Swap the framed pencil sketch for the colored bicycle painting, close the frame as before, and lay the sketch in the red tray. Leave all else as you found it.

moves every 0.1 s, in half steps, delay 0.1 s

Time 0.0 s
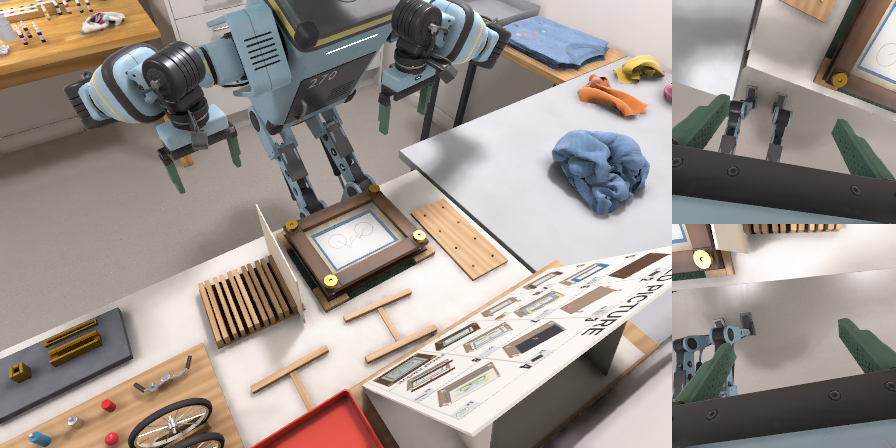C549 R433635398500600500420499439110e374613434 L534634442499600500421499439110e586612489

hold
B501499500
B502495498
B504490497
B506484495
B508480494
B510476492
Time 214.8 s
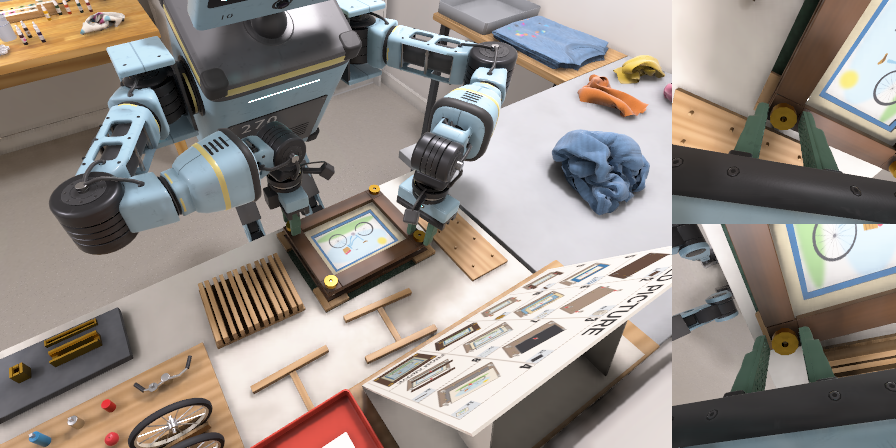C549 R471669396500600500556500417033e406611353 L539668385500600500423500564033e578610451

R500500500500390500500 L500500500500390500500
R500500500500392500500e500496500 L500500500498392499500
R500500500500392500500 L500500500498392499500
R500500500500390500500 L500500500500390500500e500496500
R500500500500390500500e498498499 L500502500500390500500
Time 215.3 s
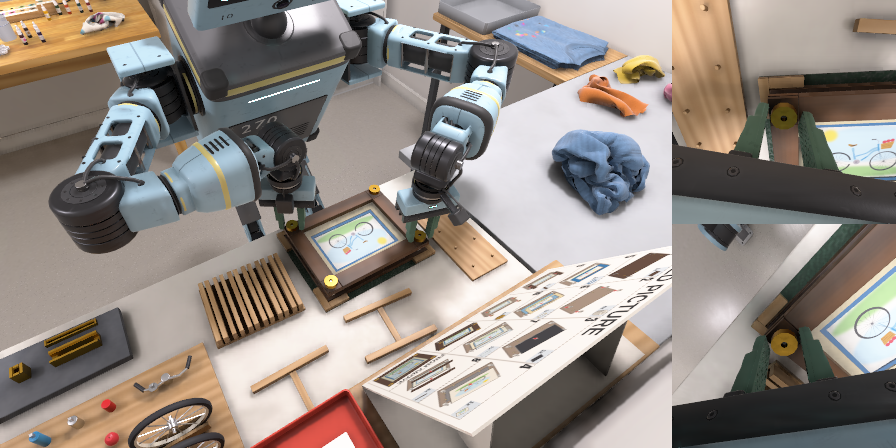C549 R471669396500600500600500506033e406611353 L539668385500600500406500465033e578609451

R500500500501390498500 L500500500500390500500
R500500500501392498500 L500498500498392499500
R500500500500392500500e500498500 L500500500498392499500e500496500
R500500500500390500500 L500500500500390500500
R500500500500390500500 L500500500500390500500e500496500
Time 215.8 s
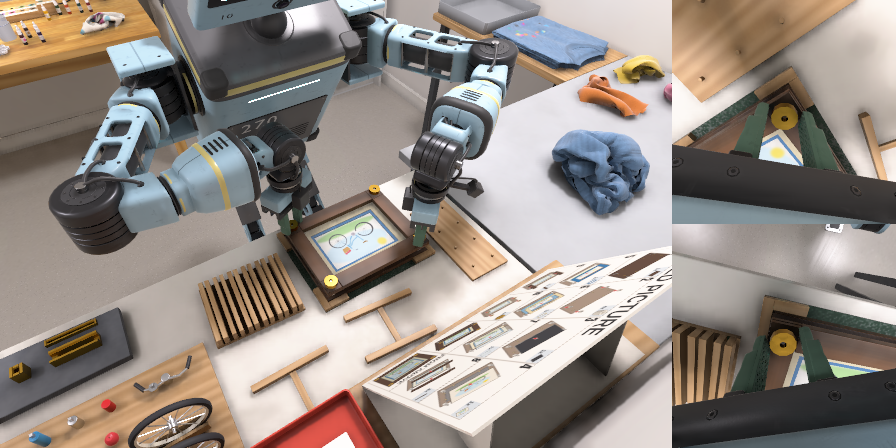C549 R471669396500600500535500594033e406611353 L539668385500600500494500400033e578608451

R500500500500398500500e498498499 L500500500500398500500
R500498500500438500500 L500498500500438500500
R500500500500486500487 L500500500500486500487
R500502500500542500500 L500504500500542500500
R500500500500588500500 L500500500500588500500
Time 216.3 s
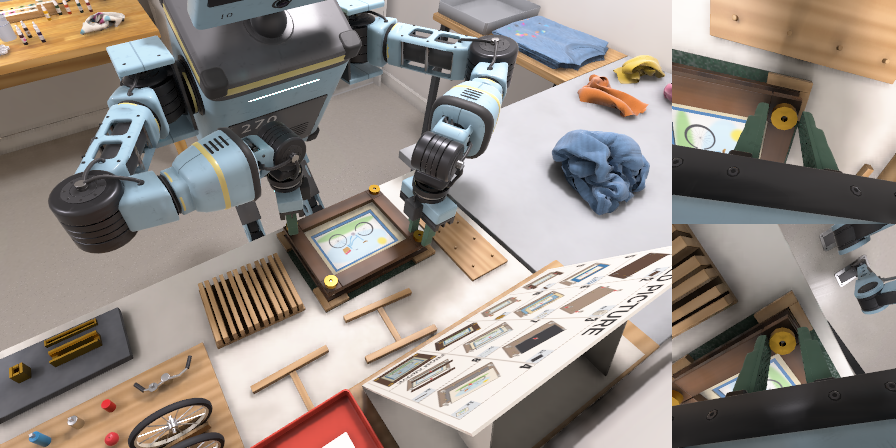C549 R471669396500600500478500598025e406610353 L539668385500600500549500413032e578607451

R500500500500608500500e500498500 L500500500500608500500e502502501
R500500500500610500492 L500500500500610500500
R500500500500610500500 L499500502502610501492
R500500500500610500500 L499500502502610501500e500500500
R500500500500610500500 L499500502502608501500
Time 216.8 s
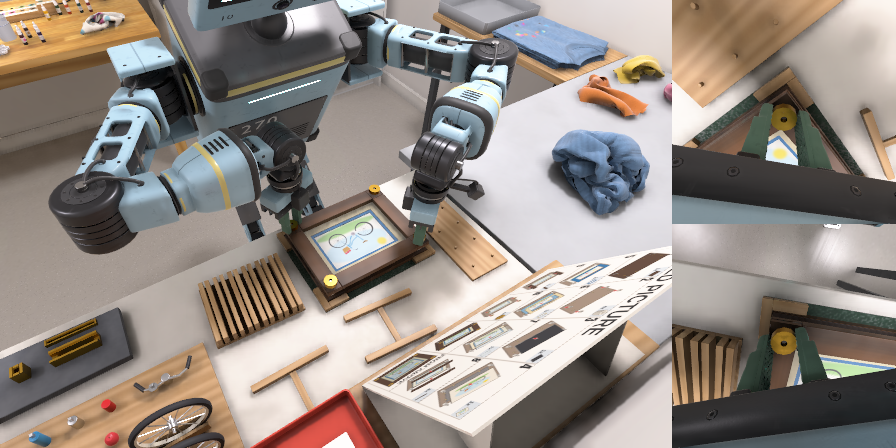C549 R471669396500600500567500574025e406611353 L539668385500600500457500410025e578609451

R500500500500610500500e502496501 L499500502502610501500
R500500500500608500500 L499500502502610501500
R500500500500608500500 L499500502502610501500e500502500
R500500500499610502500 L499500502502610501500
R500500500499610502500 L500498500502608501500e500500500
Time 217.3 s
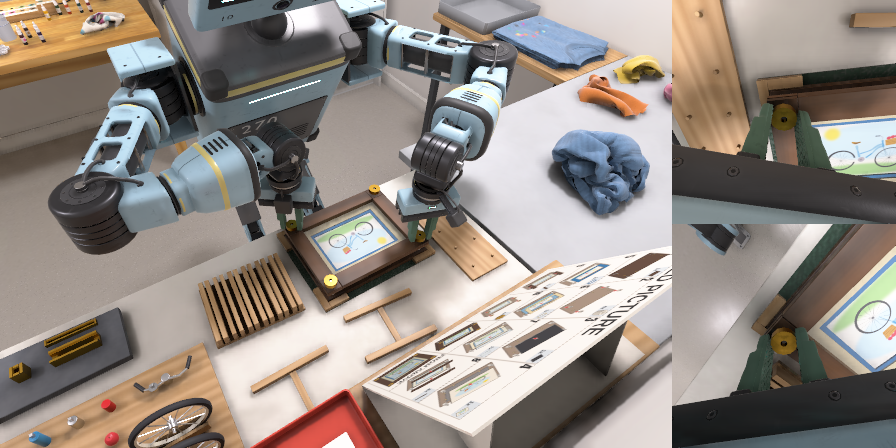C549 R471669396500600500598500479025e406611353 L539668385500600500400500492025e578609451

R500500500500610500500e502496501 L500498500502608501500
R500500500500610500500 L500498500500610500500
R500500500500610500500 L502498501500610500500e500502500
R500500500500610500500 L502498501502610501500
R500500500500608500500 L502498501502610501500e500500500
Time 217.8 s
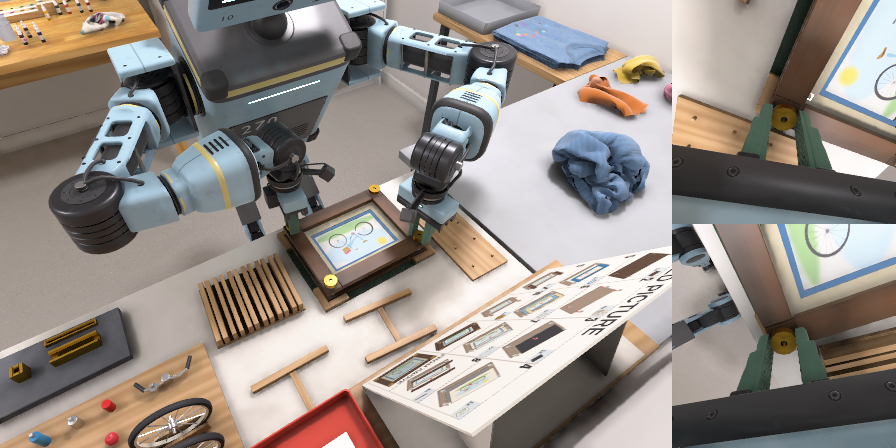C549 R471669396500600500531500405025e406611353 L539668385500600500443500582025e578610451

R500500500500608500500 L500498500500610500500
R500500500500610500500e500496500 L500498500500610500500e501498503
R500500500500610500500 L500498500500608500500
R500500500500610500500 L500498500500608500500
R500500500500610500500e502498501 L500498500500610500500e500498500
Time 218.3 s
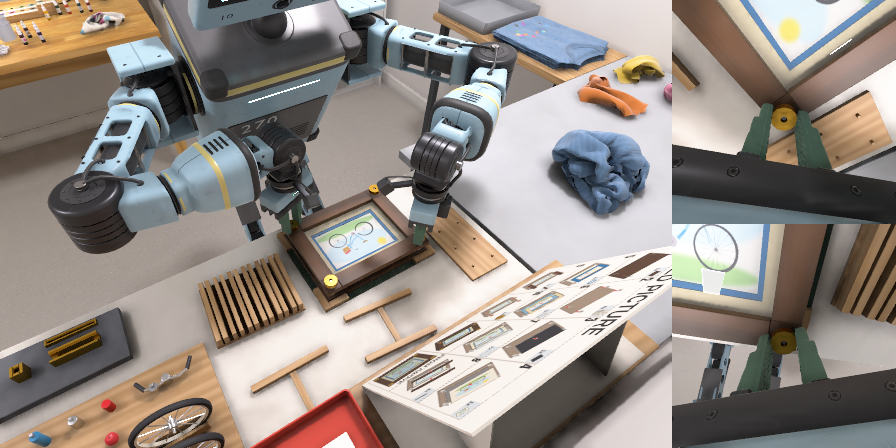C549 R471669396500600500433500426025e406611353 L539668385500600500542500591025e578610451

R500500500500610500500 L500498500500610500500
R500500500499610502500 L500498500500610500500
R500500500499610502500 L500498500502610501504e498498496
R500500500500602500500 L500498500502602501500
R500498500500562500500 L500498500500562500500
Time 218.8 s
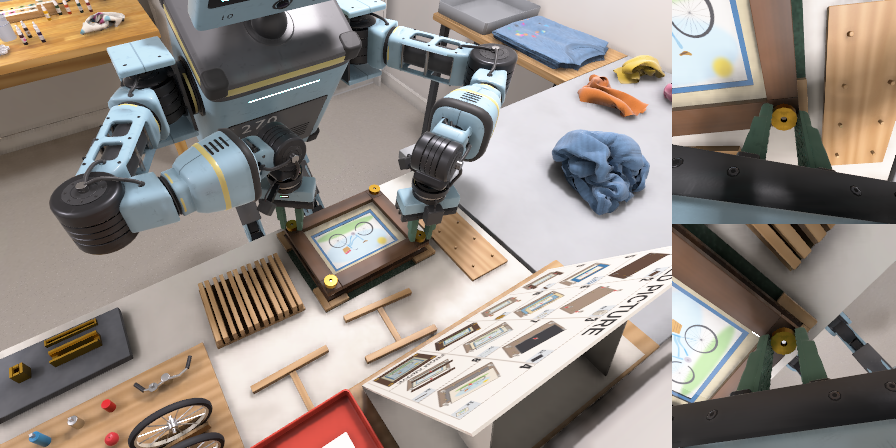C549 R471669396500600500402500521025e406611353 L539668385500600500600500508025e578611451

R500498500500522500500 L500498500500522500500
hold
hold
hold
hold
R500498500500452500515e500492500 L500498500498454499515
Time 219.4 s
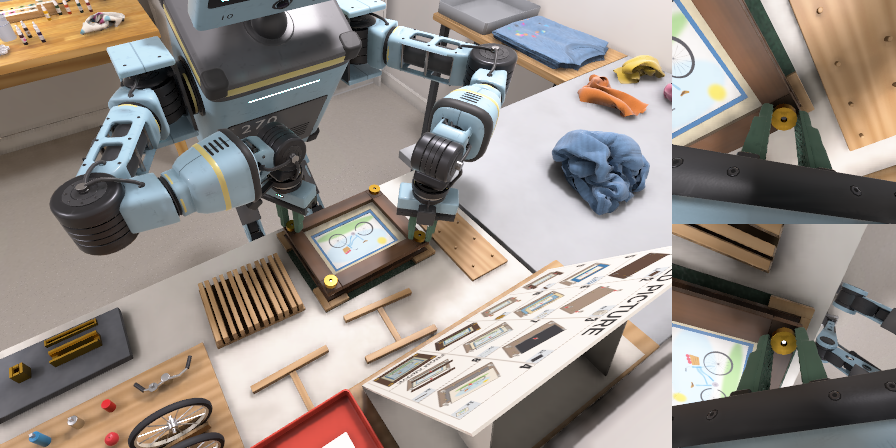C549 R471669396500600500412500548025e406611353 L539668385500600500598500480025e578611451

R500498500500406500508 L500498500498406499508
R500500500500392500500 L500498500500392500500e498494496
R500502500502390501500 L500502500500390500500
R500500500502390501500e498496499 L500500500498390499500
R500500500500390500500 L500500500500390500500
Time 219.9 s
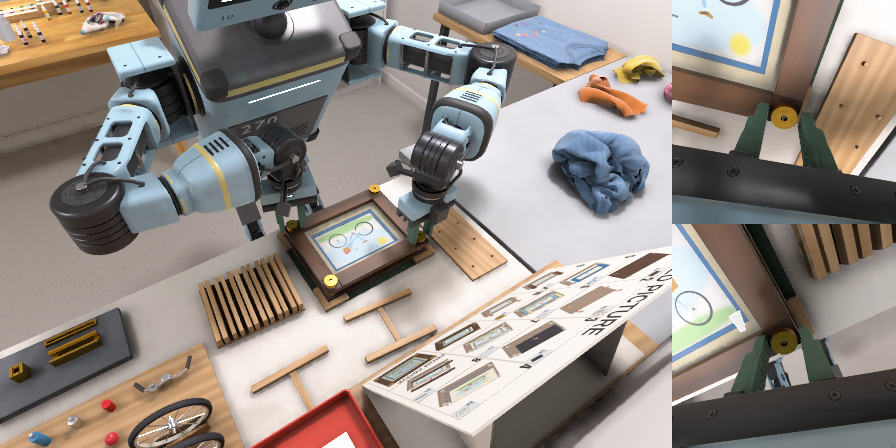C549 R471669396500600500411500453033e406611353 L539668385500600500571500570033e578610451

R500500500500390500500 L500500500500390500500e498496496
R500500500500392500500 L500502500500392500500
R500498500501392498500e496496500 L500500500500392500500
R500500500501390498500 L499500502500390500500
R500502500500390500500 L499500502500390500500
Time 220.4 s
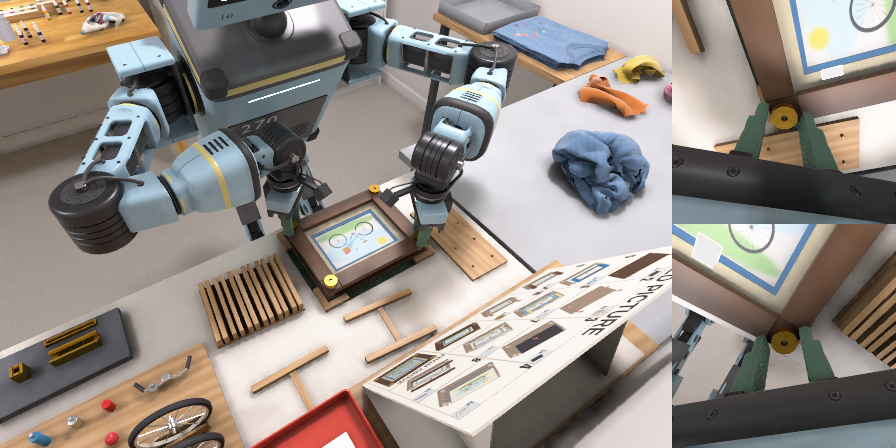C549 R471669396500600500485500401033e406611353 L539668385500600500485500599033e578610451

R500502500500392500500e503498499 L500502500500392500500e498494499
R500500500500390500500 L501500498501390498500
R498498499500390500500 L500498500501390498500
R500498500500390500500e498498499 L500500500498392499500
R500500500500392500500 L500500500498392499500
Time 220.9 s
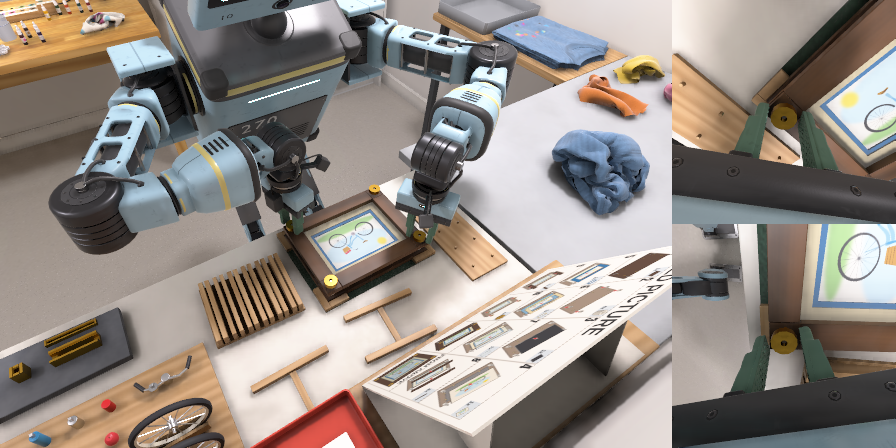C549 R471669396500600500578500438033e406611353 L539668385500600501407500537033e578609451

R500500500500392500500 L499500502500390500500e500492500
R500500500500390500500e498498499 L499500502500390500500
R500500500501390498500 L500500500498390499500
R500500500501390498500 L501500498498390499500
R500502500500390500500e503498499 L500502500500390500500
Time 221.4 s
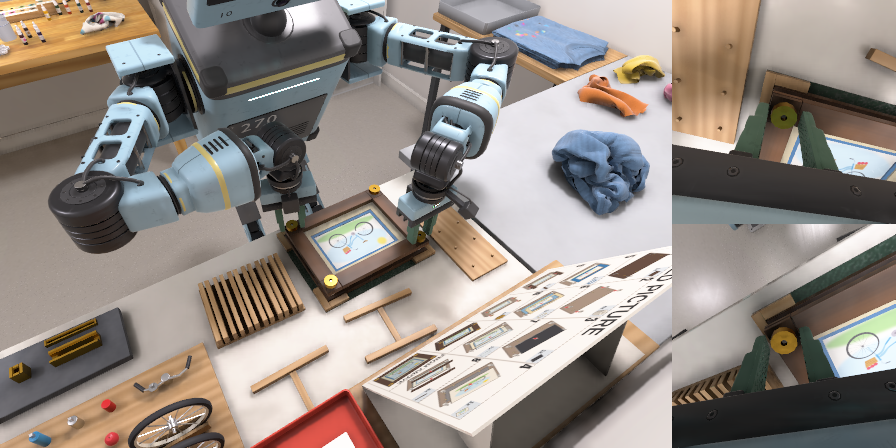C549 R471669396500600500593500537033e406611353 L539668385500600500422500438033e578608451

R500500500500390500500 L500500500500392500500e500494500
R500498500500392500500 L500498500498392499500
R500498500501392498500 L499496497498390499500
R500502500500390500500 L499504502500390500500
R501500498500398500500e500498500 L500500500498398499500e502494501
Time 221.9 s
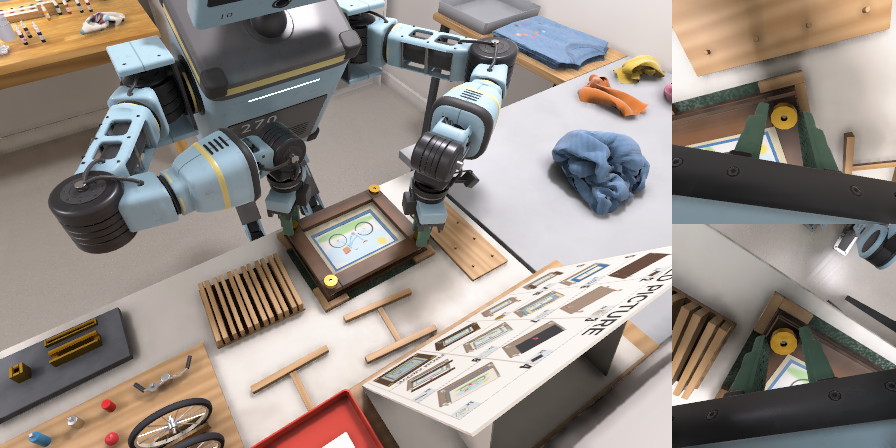C549 R471669396500600500515500599033e406611353 L539668385500600500515500401033e578608451

R500500500500438500500 L502500501498438499500
R499500502500486500487 L500498500500486500487
R500500500500540500500 L500500500500540500500
R500500500500584500500 L500500500500584500500
R500500500500602500500e498498499 L500500500502602501500e500502500
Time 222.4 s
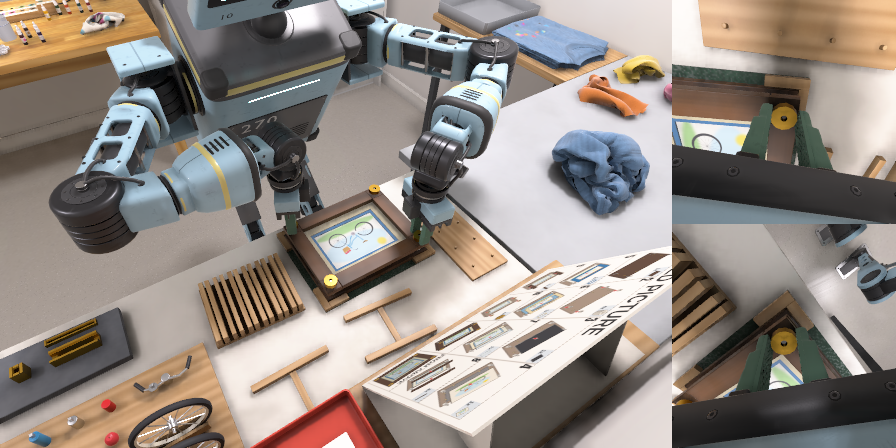C549 R471669396500600500499500600026e406611353 L539668385500600500530499405026e578607451

R500500500500604500500 L500500500502604501500
R500500500500604500500 L500500500502604501492
R500500500500604500490 L500500500502604501500e500502500
R500500500500604500500 L500500500500604500500
R500500500500604500500e502494501 L500500500500602500500e498500499
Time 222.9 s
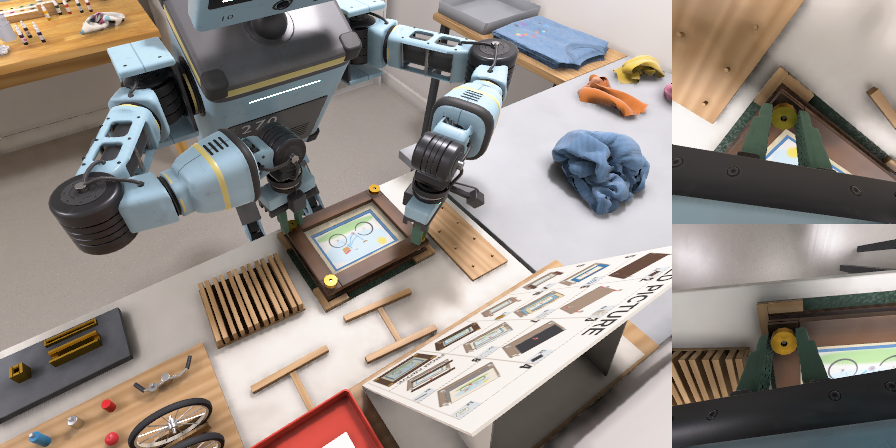C549 R471669396500600500583500556026e406611353 L539668385500600500437500423025e578609451

R500500500499604502500 L500500500500604500500
R500500500499602502500 L500500500502604501500
R500500500499604502500 L500500500502604501500e498500496
R500500500499604502500 L500500500500604500500
R500500500499602502500e504496500 L500500500500604500500
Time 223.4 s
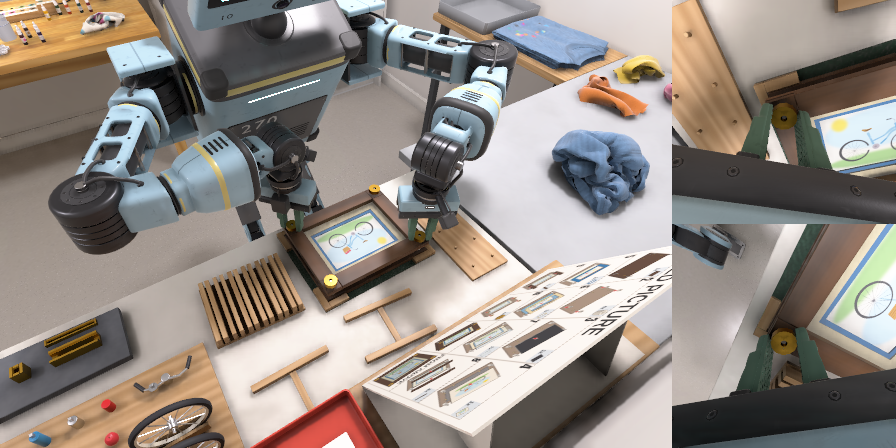C549 R471669396500600500592500461026e406611353 L539668385500600500401500511025e578609451

R500500500500604500500 L500500500500604500500
R500500500500604500500 L500500500502604501500e500500500
R500500500500604500500 L500500500502602501500
R500500500500604500500e500496500 L500500500502602501500e498496499
R500500500500604500500 L500500500502604501500
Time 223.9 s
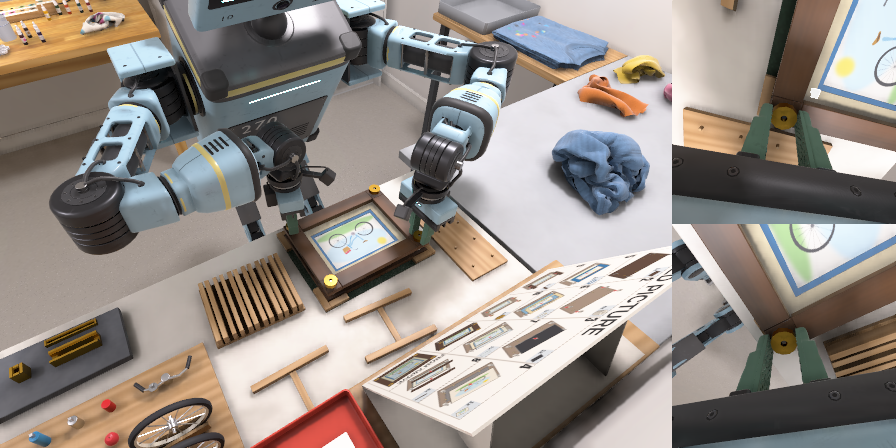C549 R471669396500600500518500402026e406611353 L539668385500600500454500589025e578610451

R500500500500604500500 L500500500500604500500
R500498500500604500500 L500500500500604500500
R500498500500604500500e500496500 L500500500502604501500e500498500
R500498500500598500500 L500500500502598501500
R500500500500562500500 L500500500500564500500
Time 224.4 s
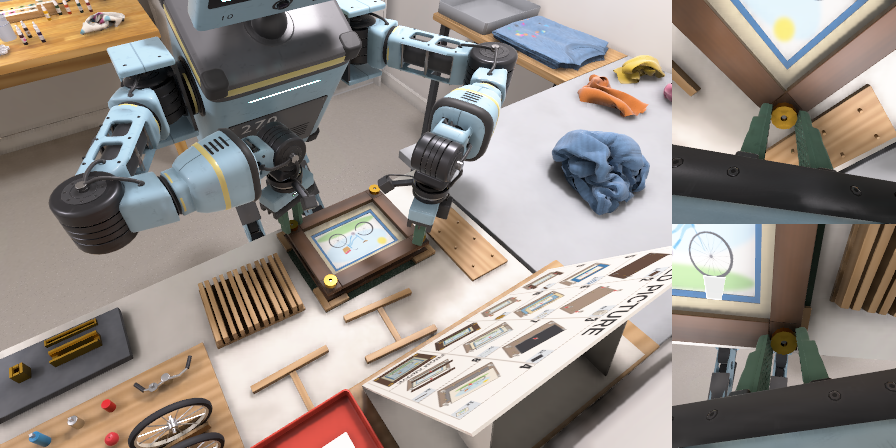C549 R471669396500600500428500430026e406611353 L539668385500600500548500588027e578610451

R500500500500522500500
R500500500500504500493
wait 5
L500502500
R500502500
hold
hold
R500502500500528500500 L500502500500530500500
R500502500500552500500 L500502500500554500500
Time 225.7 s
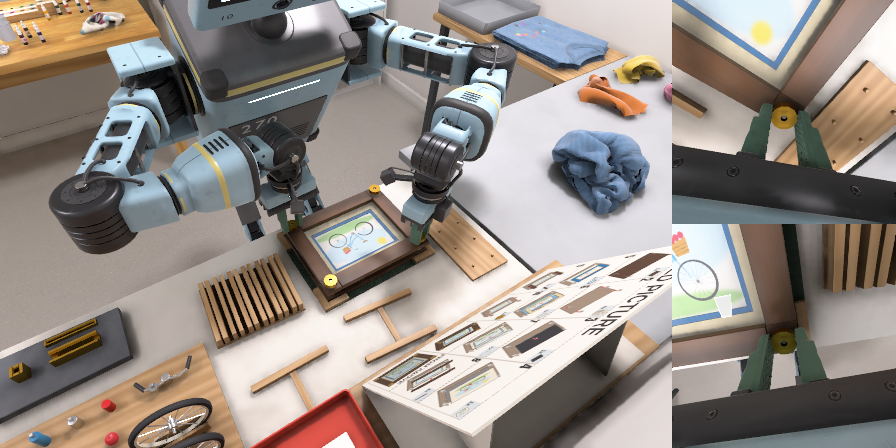C549 R471669396500600500417500445024e406611353 L539668385500600500563500578026e578611451

R501502498502540501504 L500502500500538500500
L500502500500514500504
R501502498500506500500
hold
hold
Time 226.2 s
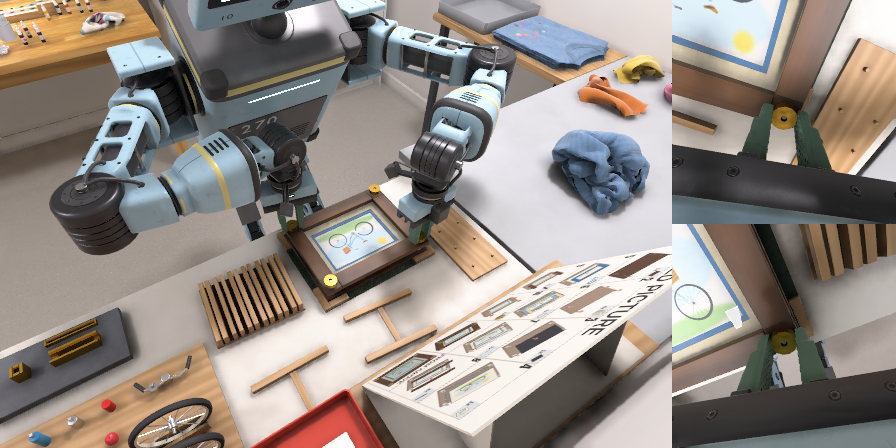C549 R471669396500600500406500467024e406611353 L539668385500600500581500559024e578611451

hold
R500502500498532499500e500494500
R500502500498556499500
R500500500500540500500
R501500498502514501490
R501500498500504500490
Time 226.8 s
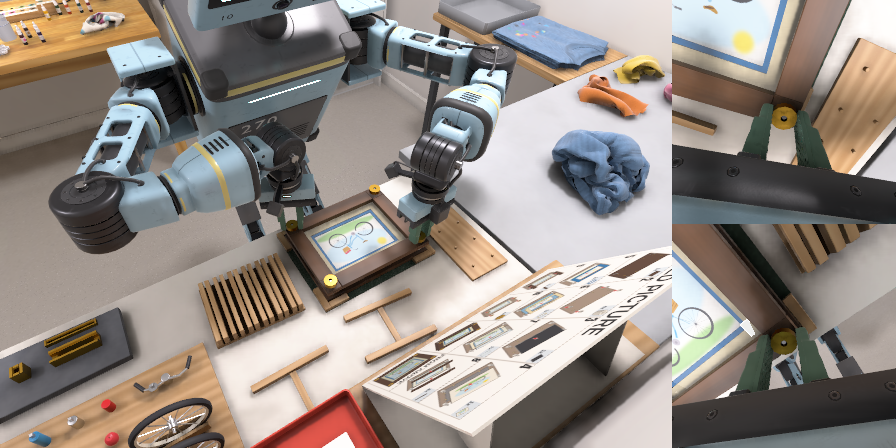C549 R471669396500600500400500492026e406611353 L539668385500600500581500559024e578611451

hold
hold
hold
R501500498500502500515 L500502500500500500516
R501500498500502500514
L500500500
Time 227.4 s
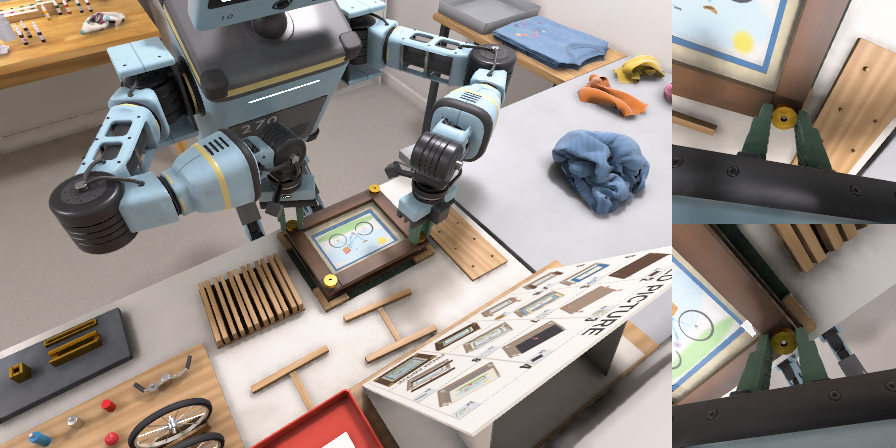C549 R471669396500600500400500493031e406611353 L539668385500600500581500559031e578611451

hold
R499488502 L500486500
R499464502 L500464500e498476499
R497442498 L505440507e502462505
R491428492 L509424521
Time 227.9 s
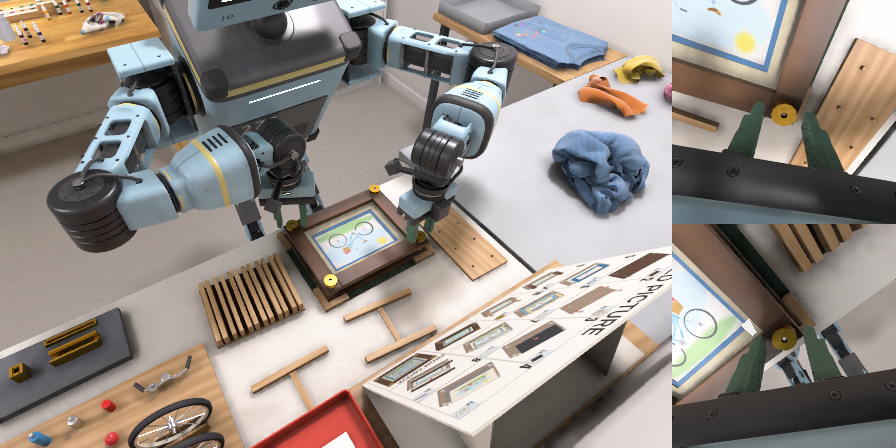C549 R471666396500600500400500494040e406609353 L539664385500600500581500559040e578609452

R478434478 L516428546
R461450459 L524448571
R450462446 L530464586
R447466443 L531466591502500501500
R447468443500498500500e424488517 L531466591e532486585
